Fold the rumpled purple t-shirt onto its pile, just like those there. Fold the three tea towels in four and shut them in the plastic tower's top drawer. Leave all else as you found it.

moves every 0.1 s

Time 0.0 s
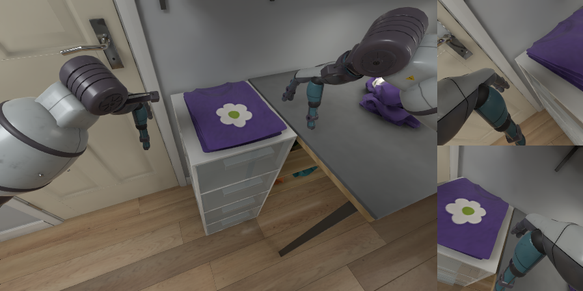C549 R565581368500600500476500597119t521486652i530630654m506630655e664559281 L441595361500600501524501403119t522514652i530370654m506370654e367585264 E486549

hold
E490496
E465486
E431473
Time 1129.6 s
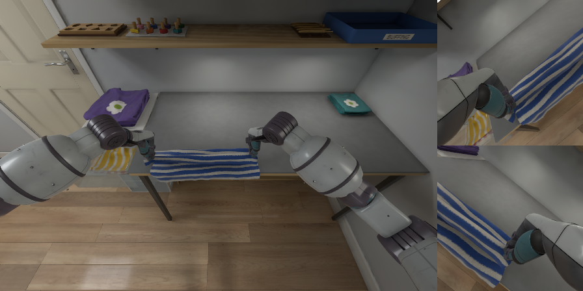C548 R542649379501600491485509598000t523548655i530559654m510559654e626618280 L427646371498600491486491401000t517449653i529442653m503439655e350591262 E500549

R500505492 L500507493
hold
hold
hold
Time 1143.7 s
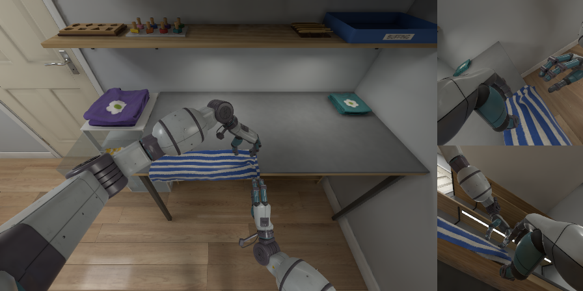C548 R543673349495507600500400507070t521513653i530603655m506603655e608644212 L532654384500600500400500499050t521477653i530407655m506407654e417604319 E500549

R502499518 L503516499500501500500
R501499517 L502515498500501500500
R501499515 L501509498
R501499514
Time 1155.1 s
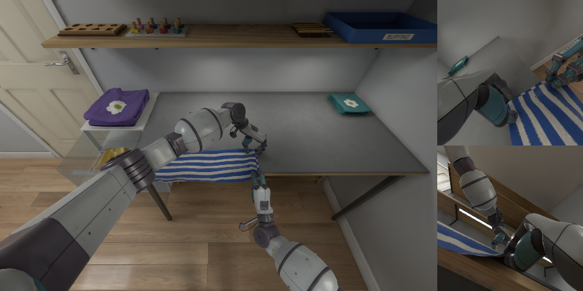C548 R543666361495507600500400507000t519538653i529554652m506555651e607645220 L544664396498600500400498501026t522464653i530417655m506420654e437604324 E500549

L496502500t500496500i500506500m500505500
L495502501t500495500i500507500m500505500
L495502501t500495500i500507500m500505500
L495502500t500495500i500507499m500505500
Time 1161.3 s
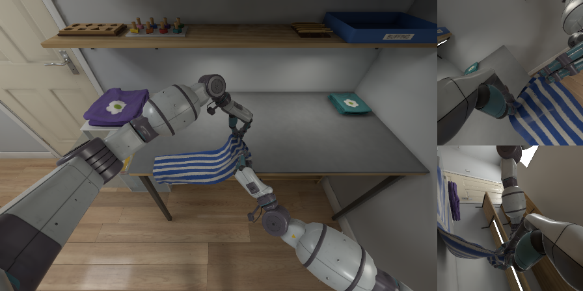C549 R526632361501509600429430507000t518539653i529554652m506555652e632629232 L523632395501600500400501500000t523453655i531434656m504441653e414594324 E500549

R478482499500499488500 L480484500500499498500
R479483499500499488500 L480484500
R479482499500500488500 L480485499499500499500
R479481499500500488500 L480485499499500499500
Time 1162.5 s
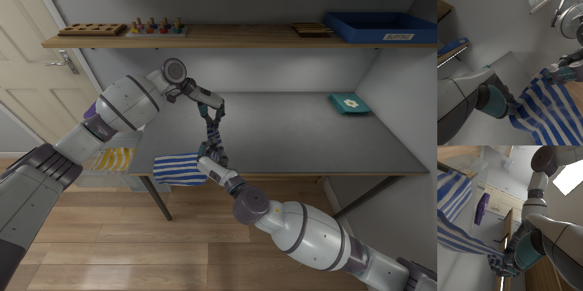C548 R496615360506507600403476507000t518540653i529554652m506556652e623631260 L495616393511599501401511495000t523452655i531433656m504442653e391590314 E500549

R473495499499499488500 L474495500500499495500
R473496498499499488500 L473496499500498496500
R477498498499499490500 L478498499500498497500
R487499499500500494500 L488499500500499498500
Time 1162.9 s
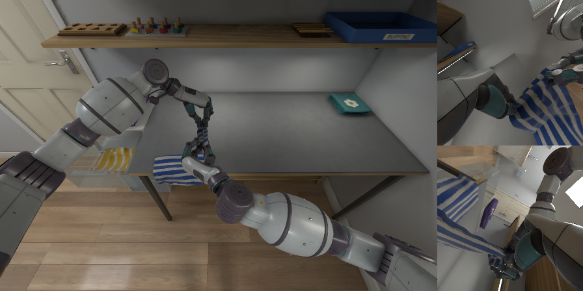C549 R485613360506506600401492507000t518540653i529554652m506556652e616629274 L485614393517598502402517493000t523452655i531433656m504442653e383591308 E500549

L497500500
hold
hold
hold
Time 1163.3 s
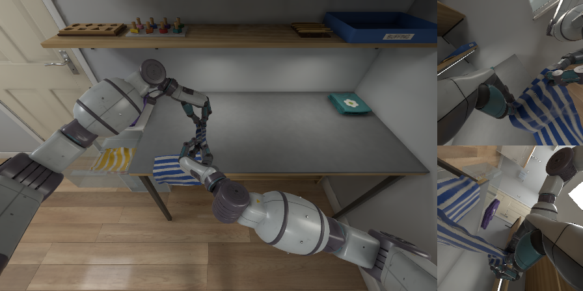C548 R484613360506506600400494507000t518540653i529554652m506556652e614629275 L484614393518598502402518493000t523452655i531433656m504442653e382591308 E500549

hold
L499501500
hold
hold
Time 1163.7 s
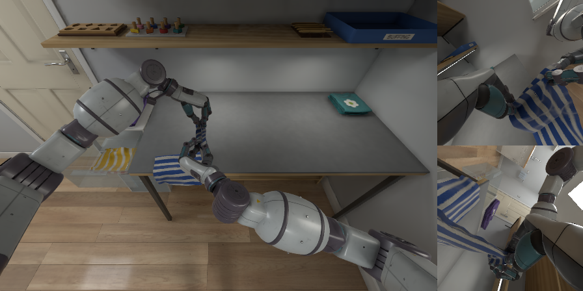C548 R484613360506506600400494507000t518540653i529554652m506556652e615629275 L484614393518598501402518493000t523452655i531433656m504442653e382591307 E500549

hold
hold
hold
R489501499500500496500e491498513 L489501500500499497500
R478503499500500491500 L478503499500498494500
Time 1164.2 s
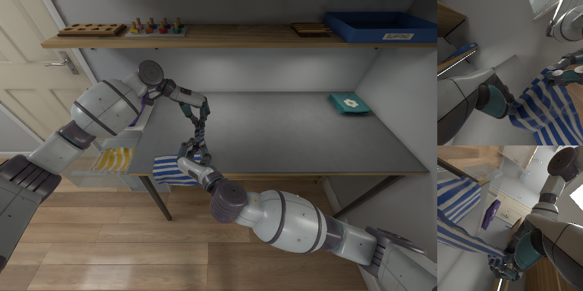C548 R481613360507506600400498507000t518540653i529554652m506556652e613629277 L481615393520598502402520492000t523452655i531433656m504442653e381592307 E500549

R472505499499500489500 L472506499501498492500
R472507499499500489500 L473508499501498492500
R474507499500500489500 L475508499501498493500
R476507499500500490500 L476507499501498493500
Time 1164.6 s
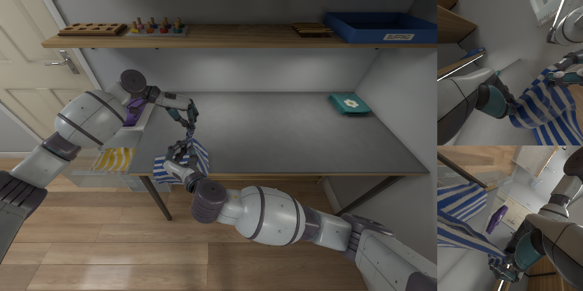C548 R470616359507504600401514507000t518540652i529554652m506556652e602630286 L470617392531595504406531489000t523452655i531433656m504442653e375596297 E500549

R476507499500500490500 L476507499501498493500e486505480
R475507498499500489500 L475508499500498493500
R474508498499500489500e471498520 L474509499500498493500
R475510499499500489500e472498517 L476512499501498492500
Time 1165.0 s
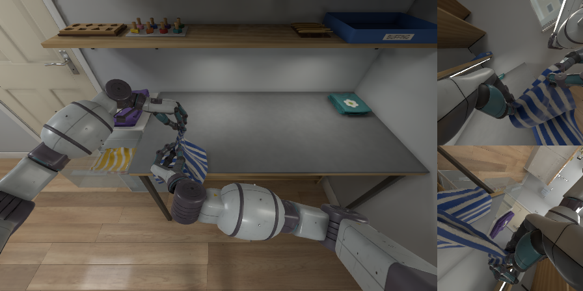C548 R459619359508503600405529507000t518540652i529554652m506556652e590630293 L460621392541591506410541487000t523452655i531433656m504442653e370598290 E500549

R478512500500500490500e474500512 L478513499501497493500
R480514499500500492500e476501508 L481514499501497493500
R481518498499500492500 L483517498501498493500
R481518499499500492500 L483518499502498494500
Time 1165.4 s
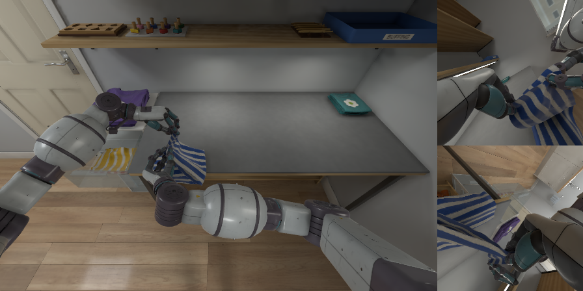C548 R451626358509502600409541507000t518540652i529554652m506556652e580630297 L452627391550586509415551485000t523452655i531433656m504442653e368603282 E500549

R481519499499500492500 L482518500502497494500
R482520499500500492500t508536485 L482519499501497493500
R482519498500500492500 L482519499501498493500
R482519499500500492500 L483518499501498494500
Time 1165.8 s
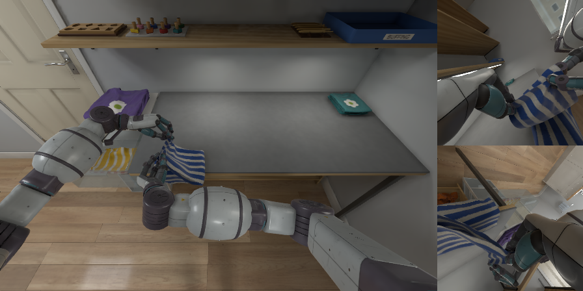C548 R443634358509501600415552507000t518540652i529554652m506556652e571631298 L445635391558581513421559483000t523452655i531433656m504442653e368609276 E500549

R483519499499500492500 L484518499501497494500
R484519499499500492500 L485519499501497494500e502510489
R486520499499500493500e484499503 L486519499502498494500e503509491
R488520499500500495500 L488519499502498494500
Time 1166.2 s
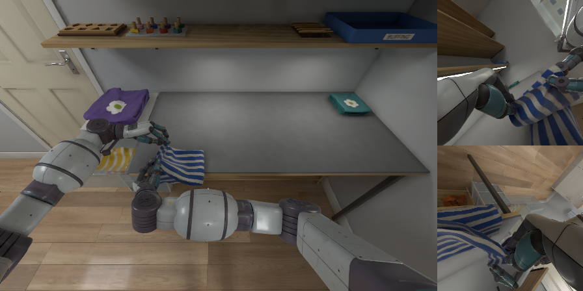C548 R437642358509500600421561507000t518540652i529554652m506556652e562632299 L439642391564575517428566482000t523452655i531433656m504442653e370613271 E500549

R490520499500499496500 L490519499501497495500
R491521498499499496500 L492520498501497495500
R492520499500500496500 L492518499502498495500
R492519499500500496500 L492518499501498496500
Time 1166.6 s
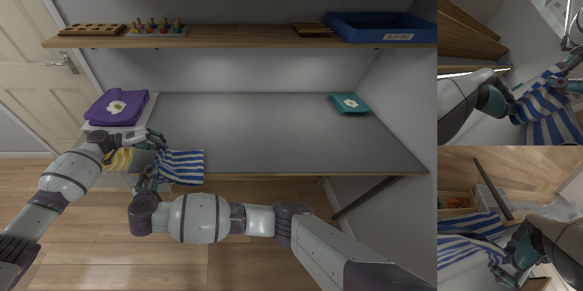C548 R433651357509499600425565507000t518540652i529554652m506556652e557633298 L435650390569569520434572481000t523452655i531433656m504442653e373618269 E500549

R495512499 L496511500
L498504500500499499500
hold
hold
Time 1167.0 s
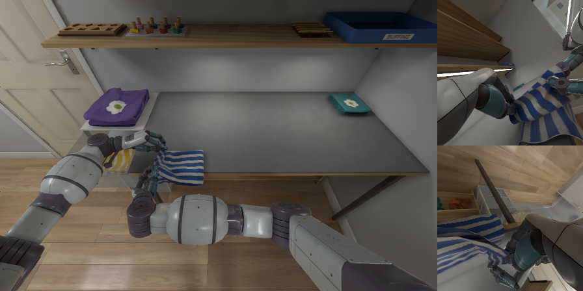C548 R432653357509500600425566507000t518540652i529554652m506556652e556633297 L434652390570568521435573480000t523452655i531433656m504442653e375620268 E500549

R500500500500500499500
L500500500
hold
L501499500
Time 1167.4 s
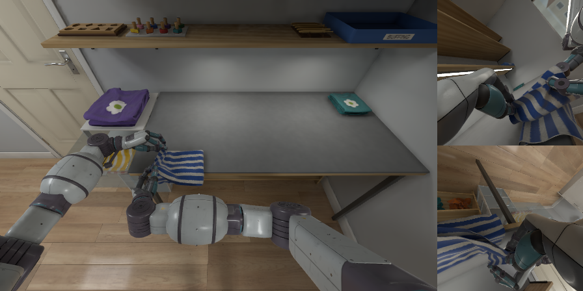C548 R432653357509499600426567507000t518540652i529554652m506556652e556633297 L434652390570568521435573480000t523452655i531433656m504442653e375620268 E500549

hold
hold
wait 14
R498503496 L498503496
R496506492 L496506492501499499500
